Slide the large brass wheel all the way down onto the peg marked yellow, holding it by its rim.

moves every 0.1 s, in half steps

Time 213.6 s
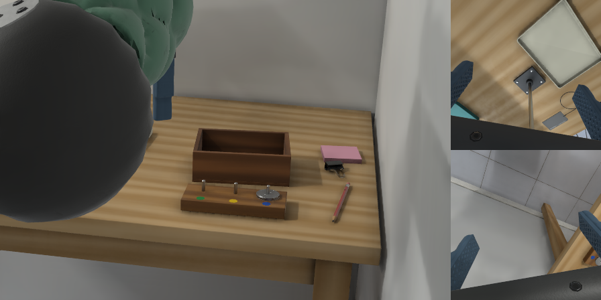C520 R479567470500600500454500589110e477530345 L433566644500600500546500411110e307529645

R500498497 L500496497
R502502510500506500500
R504508528501514501500
R509518555501526501500
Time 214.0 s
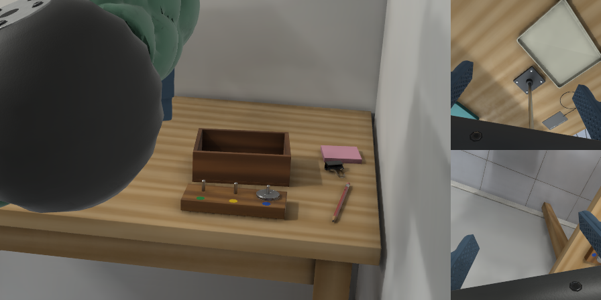C520 R480569474499600500459500591110e479530348 L433566644500600500546500411110e308529645

R515528580503538503500 L497498497
R520534598504546504500e537492595
R521536604504550504500e533488599
R521536607504552504500e532490606
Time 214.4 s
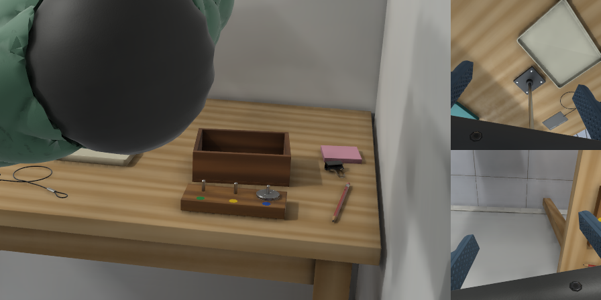C520 R484576495497600502492498600110e485528365 L433566644500600500546500411110e307530645

R519536603504550504500
R521536604504552504500 L498494496
R522538605503552503500
R522536605503550503500e519504608
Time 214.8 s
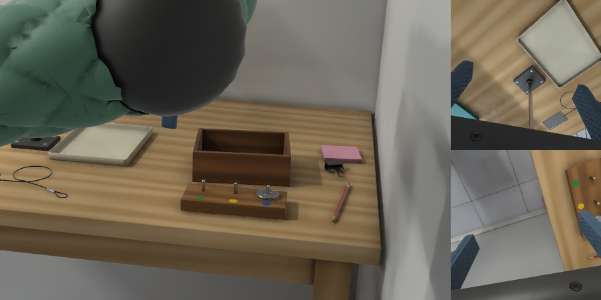C520 R489585517495600505528497596110e490527385 L433566644500600500546500411110e307529645

R522534605504550504500e513502606
R522534605506550503500
R522536605506552503460
R522536605504552504460
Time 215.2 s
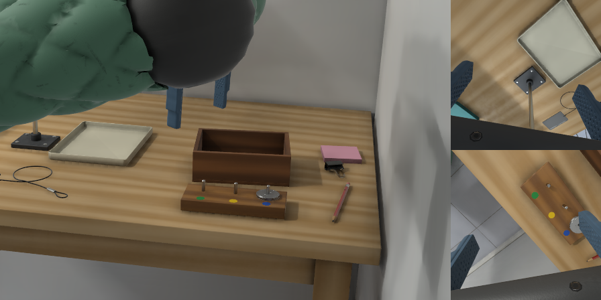C520 R494592539495599509561496579102e492527405 L433566644500600500546500411110e307529645

R523536607504552504460
R523536607504552504466
R523536607506552503500e493520613
R523534604504550501500
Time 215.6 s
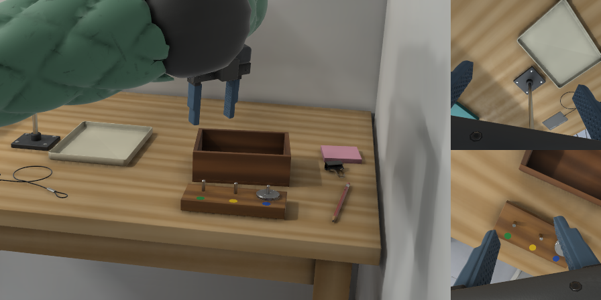C520 R499601562496599513585497552057e492531426 L433566644500600500546500411110e307529645

R522534605504550501500
R523534607504552504500
R525534605504552504500
R525534602504550501500
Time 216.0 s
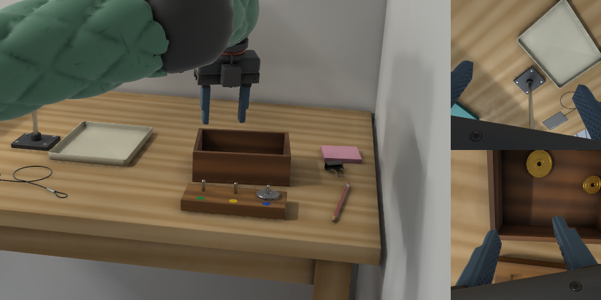C520 R504609584498599515598499518057e489535447 L433566644500600500546500411110e307529645

R522532597504546501500
R517524576504536501500
R513516553503520500500
R508506527501508499500
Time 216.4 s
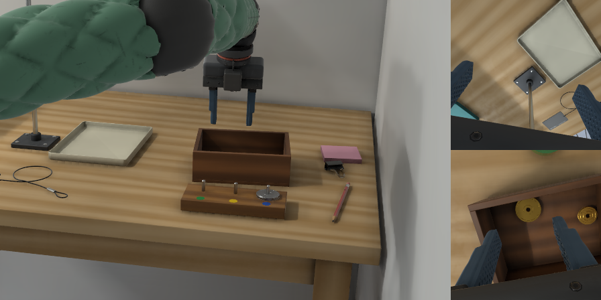C520 R507614599500599517600500497057e483541464 L433566644500600500546500411110e307529645

R502500510
hold
hold
hold
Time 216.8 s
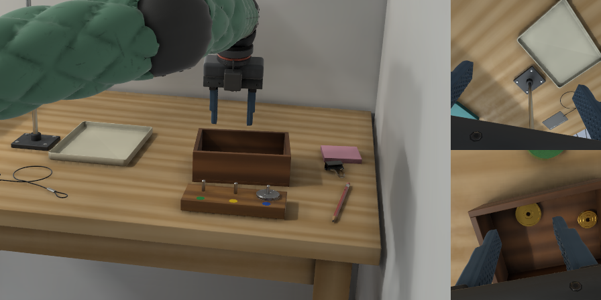C520 R507614600501599517600500497057e483541466 L433566644500600500546500411110e307529645

hold
hold
R500494494 L500496497
hold
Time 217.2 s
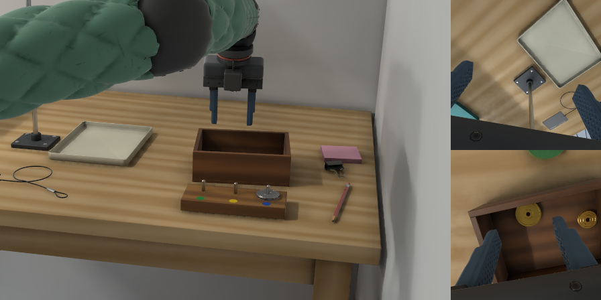C520 R507614600501599517600500497057e483541466 L433566644500600500546500411110e307529645

hold
hold
R499512499
R499530501e492530526
